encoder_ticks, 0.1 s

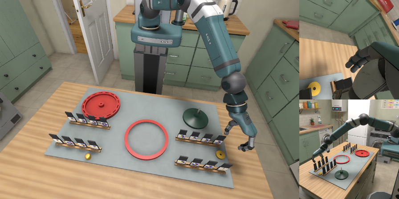R joints -36 65 62 15 -8, 660 443 966, 6 -5 -100, 74 67 1, 54, tips 15 13 125, 21 81 125, 4 81 125. Torso joints 764. Base. Camera 1002 129 1479, -69 -7 -72, -15 99 5
1643,2789,2750,2222,1959,54,15,13,125,21,81,125,4,81,125,764,0,0,2048

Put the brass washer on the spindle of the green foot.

1639,2804,2750,2198,1954,54,15,12,125,21,81,125,4,81,125,764,0,0,2048
